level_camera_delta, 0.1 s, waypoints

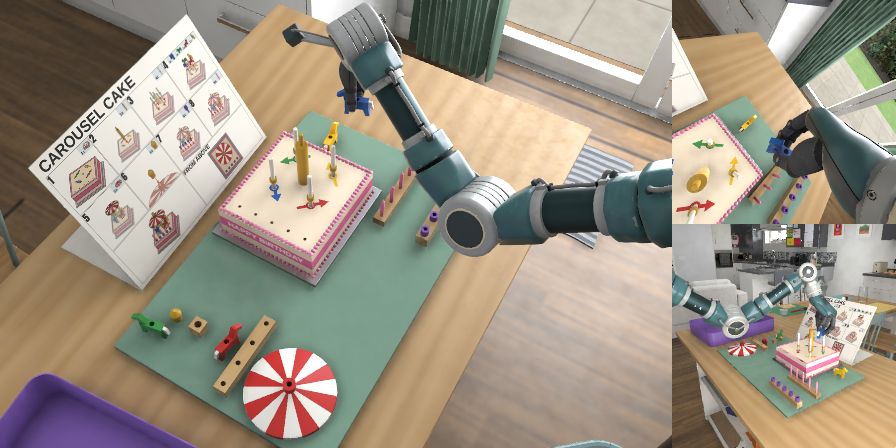R 29 917 894, -3 99 -16, 19 16 97, 9, tips 15 34 124, 24 58 126, 7 59 126, -10 42 56, -22 41 51. Base. Camera 1143, 0 82 57, 100 0 0

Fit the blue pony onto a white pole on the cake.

R471487481501456499491t502514496i498492497m499493496r501499500l500500500 B500500500
